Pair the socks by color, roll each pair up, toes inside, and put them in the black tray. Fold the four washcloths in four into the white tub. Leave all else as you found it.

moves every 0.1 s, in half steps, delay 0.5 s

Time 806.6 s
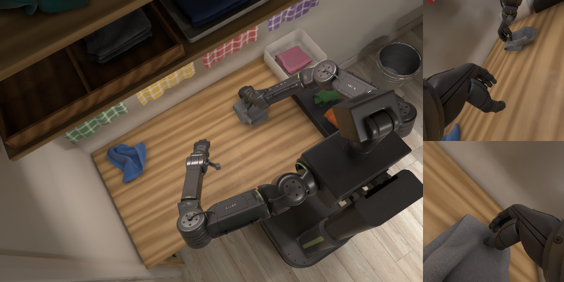C568 R506864450492599511445486582023t513520605i517556605m503556605r489556602l477557592e587783427 L465839373501600507495507400042t512488604i518433605m503433605r490433602l477431592e467758283

R504482499500496500500t500511501i499493499m500496499r500494500l500494500
R510466499500492500500t499505501i500501500m500501500r500501500l500501500
R524448501498488498500t499505501
R540436501498484498500
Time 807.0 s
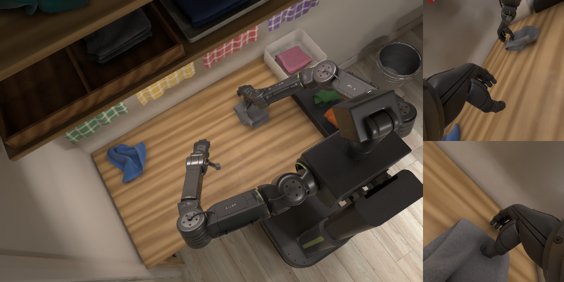C568 R506864450493599511445486582045t513507603i518565605m503565605r489565603l477566592e587783427 L465839373501600507495507400042t512488604i518433605m503433605r490433602l477431592e467758283

R556436503498482498500e563440548
R568442502496480498500
R576450503496480498500
R582458502496480498500
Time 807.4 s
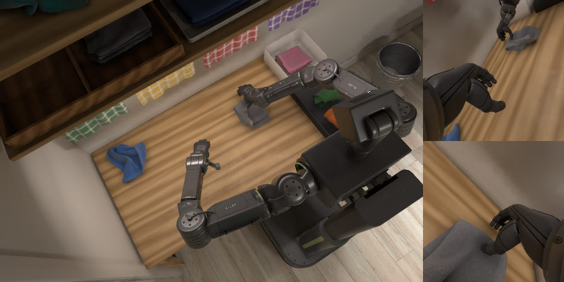C568 R506862450492599511443486581039t513511604i517562605m503563605r489563603l477565592e588782429 L465839373501600507495507400042t512488604i518433605m503433605r490433602l477431592e467758283

R584466502496480498500
R586470503496480498500e586460523
R588474505496480498500e582456518
R588478503496480498500 Le500504502
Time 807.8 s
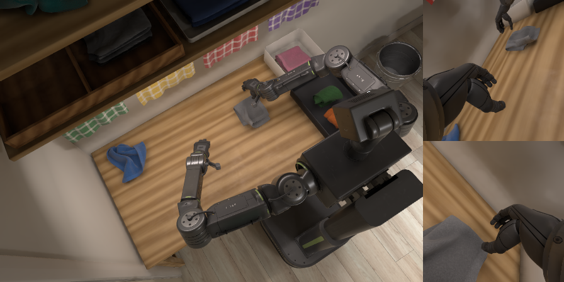C568 R514851451492599510435488575042t512512604i518566605m503566605r489566603l477568592e598772437 L465839373501600507495507400042t512488604i518433605m503433605r490433602l477431592e467758283

R584482502496482498500
R578484504496484498500
R564490502496486498500
R548492502498490498500
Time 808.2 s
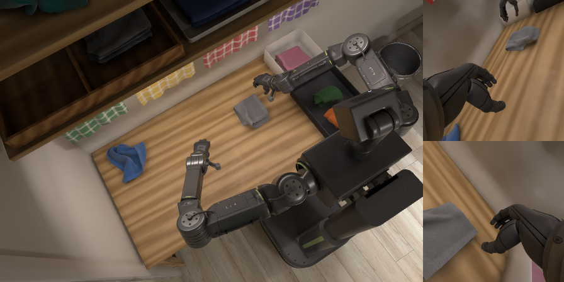C568 R528845452493599507426490567042t512512605i518567605m503566605r489566603l477569592e614765443 L465839373501600507495507400042t512488604i518433605m503433605r490433602l477431592e467758283

R528496499
hold
hold
hold
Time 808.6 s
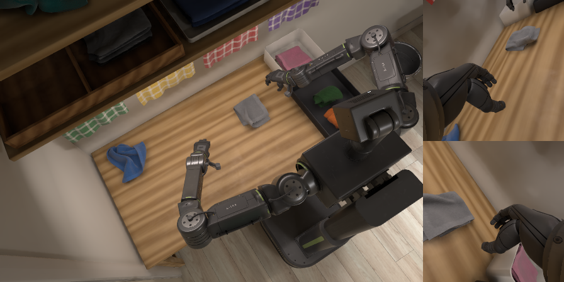C568 R540841453493600505420491559042t512512605i518567605m503566605r489566603l477569592e628759445 L465839373501600507495507400042t512488604i518433605m503433605r490433602l477431592e467759283

R499502488500502500500t500503500i500497500m500497500r500497500l500498500
R493506473500506500500t500505500i500495500m500495500r500495500l500496500
R487510456500512500500t500505500i500495500m500495500l500496500
R483516443500516500500i500498500m500499500l500496500
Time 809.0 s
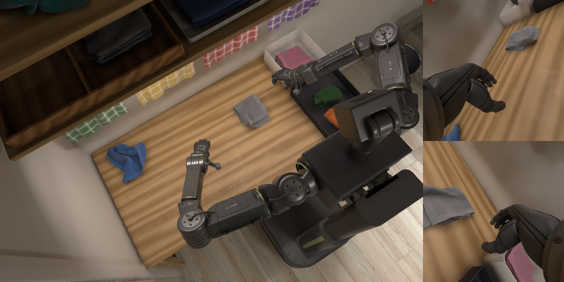C568 R548840453494600504417493555042t512512605i518567605m503566605r489566603l477569592e634757445 L465839373501600507495507400042t512488604i518433605m503433605r490433602l477431592e467759283

R480520437500516500500t501514497i500494499m500497499
R478522435502516502500t500502500i500499500m500499500
R478524435502518502500t501509498i500494499m500496499e450538496
R478528437502518502500t500495501i500502500m500501500
